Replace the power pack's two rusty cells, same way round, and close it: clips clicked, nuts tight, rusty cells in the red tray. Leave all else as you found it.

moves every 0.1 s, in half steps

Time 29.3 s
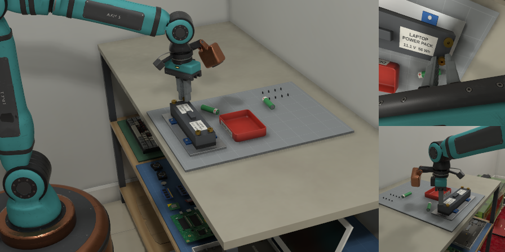C528 R482710696500600500418500557014

R498494501502354499500
R498494501500356500500
R498492501500356500500
R498492501501354502500
R498496501501354502500
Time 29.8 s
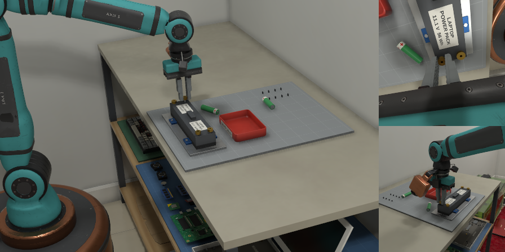C528 R482709696501600500408500460014

R498498501501354502500
R498498501500354500500
R497498500500368500500
R497498500500408500500
hold
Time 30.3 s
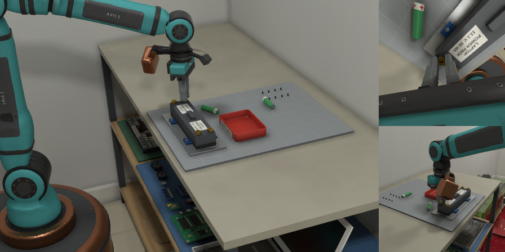C528 R482709696500600501478501402014

hold
hold
R498498501500498500500
hold
hold
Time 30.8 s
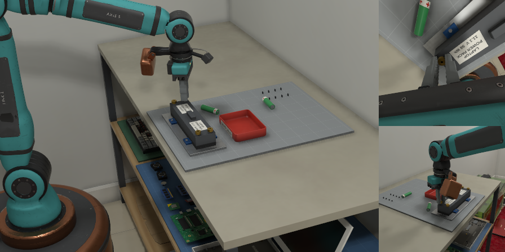C528 R482709697500600500486500401014

R497492500500508500500
R497488500500522500500
R497480502500556500500
R496478505500588500500
R495480513500616500500
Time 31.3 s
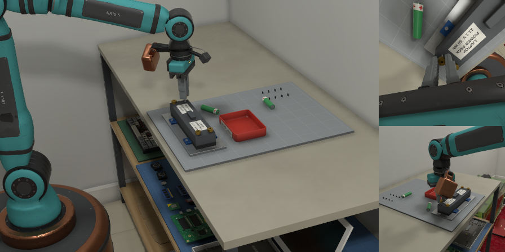C528 R482707697500600500462500407014

R491488521500628500500
R487498534500634500500
R482510544500634500500
R481522553500632500500
R479534554502632499500
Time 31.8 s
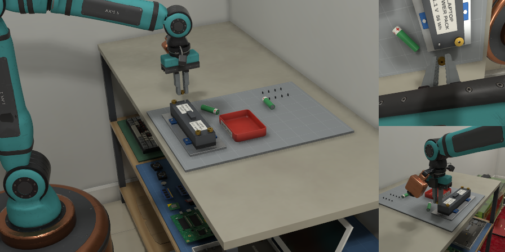C528 R480707704499600500404499473014

R482542547500634497500
R483550539500636500500
R489550525500638500500
R492550516500638500500
R496542505499638498500
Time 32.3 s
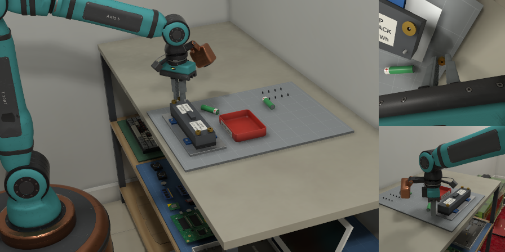C528 R477717711499600500422499562014

R497532502499636498500
R498524501499614498500
R498516501500586500500
R497510500500550500500
hold
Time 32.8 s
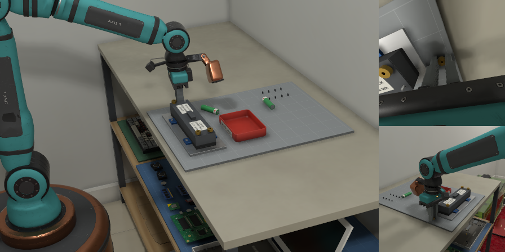C528 R477722711500600500484500599014

hold
hold
R500498500
hold
R500498500500500500510
R497498500500500500509
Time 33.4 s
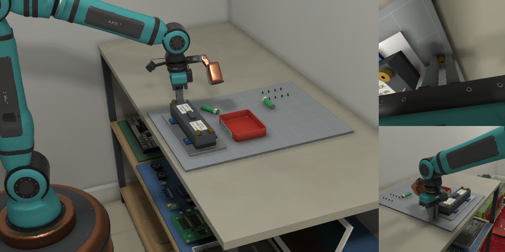C528 R477723711500600500487500599018

R497496500
hold
R499494498500504500500
R500490500500512500500
R500482500500532500500
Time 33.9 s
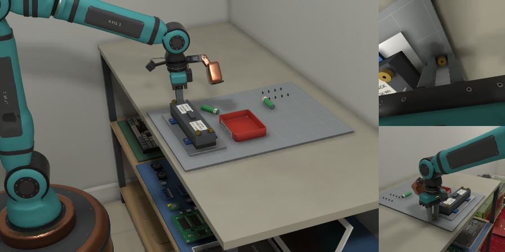C528 R477722711500600500489500599023

R498468501500568500500
R498454497500602500500
R497440492500628500500
R494434482500638500500
R492434469500642500500
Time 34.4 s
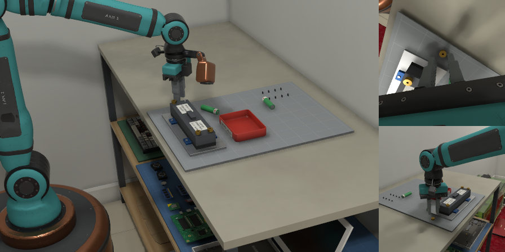C528 R477714710500600501553499585023

R489442454498644501500
R488456438498644501500
R486472432498644501500
R487482433498644501500
R489494444498644501500
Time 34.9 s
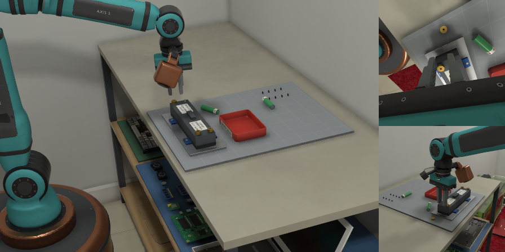C528 R475705699500600501600500501023

R493506459498644501500
R495514472500644500500
R495520486500642500500
R497522495500632500500
R497520500500604500500
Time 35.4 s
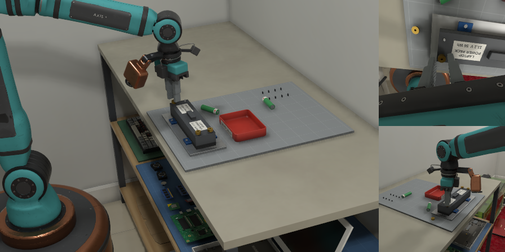C528 R474708694500600500556500417023

R497514500500572500500
R497508500500540500500
hold
hold
hold
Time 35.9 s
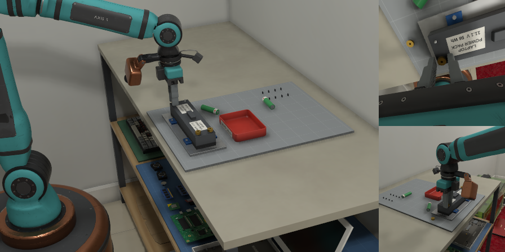C528 R474710694500600500526500403023

hold
R498498501500498500477
R498496501500492500500
R498496501500454500500
R498496501500410500500
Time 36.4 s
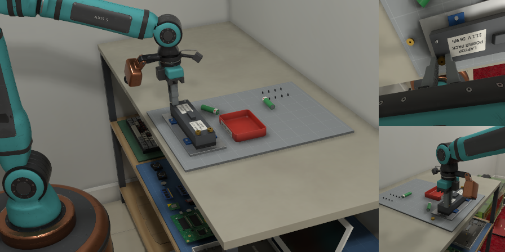C528 R474710694500600500531500405015

R497496500500376500500
R497496500500360500500
R497496500500356500500
R498496501500356500500
R498496501500356500500
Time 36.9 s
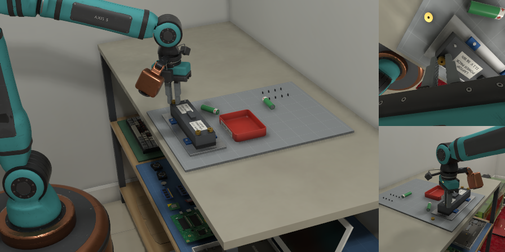C528 R474710694500600500595500468015

R498496501500356500500
R498496501500354500500
R498496501500354500500
R498496501500354500500
R497496500500354500500
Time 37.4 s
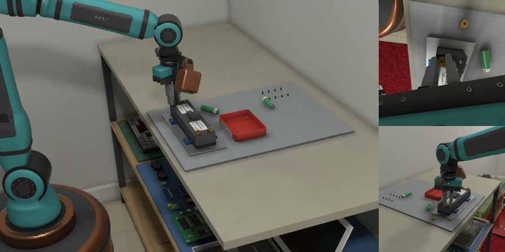C528 R474710694500600500571500571015

R497496500500354500500
R497496500502354499500
R498496501502356499500
R498496501500356500500
R498496501500356500500
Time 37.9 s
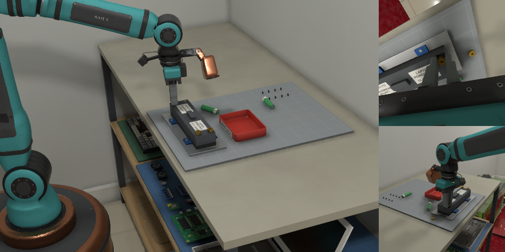C528 R474710694500600500478500597015

R498496501500354500500
R498496501500354500500
R497496500500354500500
R497496500501354502500
R497496500501354502500
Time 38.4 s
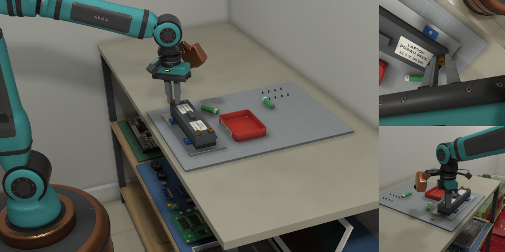C528 R474710694500600500405500532015

R498496501501354502500
R498496501501356502500
R498496501500356500500
R498496501500356500500
R497496500500354500500
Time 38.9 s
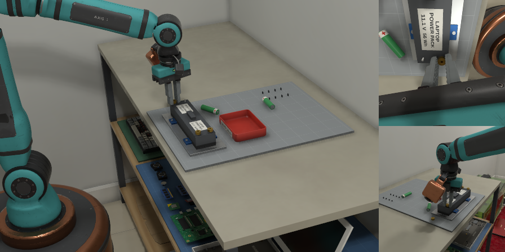C528 R474710694500600500422500437015

R497496500500354500500
R497496500500374500500
R498496501500418500500
R498496501500460500500
hold
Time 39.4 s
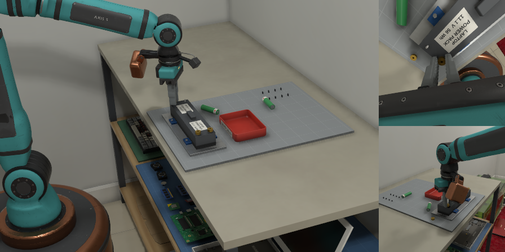C528 R474710694500600500477500403015

hold
hold
R498496501500544500510
R498496501500588500507
R498496501500626500500
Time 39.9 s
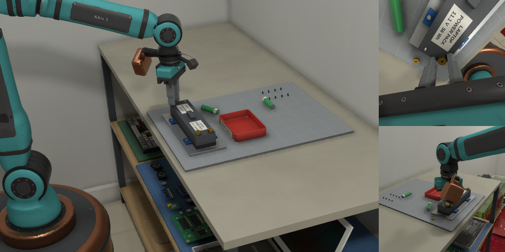C528 R474710694500600500453500412022

R499498498500640500500
R499500498500644500500
R499498498500644500500
R497498500500644500500
R497498500500644500500
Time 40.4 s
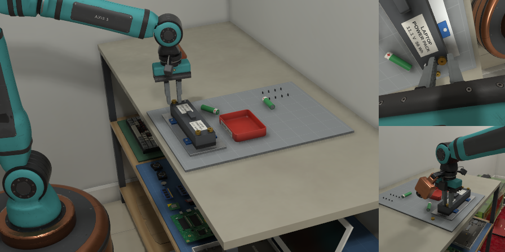C528 R474710694500600500400500491022

R497498500500644500500
R498498501500644500500
R498498501500644500500
R498498501499644498500
R497498500499644498500
